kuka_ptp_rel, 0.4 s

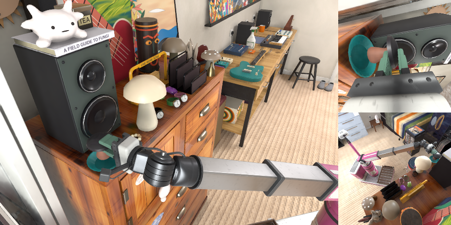R joints -4 113 261 268 -71 -53 150, 1050 -63 1337, 70 -71 0, 1 0 100, 18. Camera 984 473 1792, -18 -81 -56, -98 22 0

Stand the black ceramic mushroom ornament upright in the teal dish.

PTP_REL {A1 -0.07, A2 -0.30, A3 -2.4, A4 -2.3, A5 -0.26, A6 0.03, A7 0.39}
GRIP(0.0)
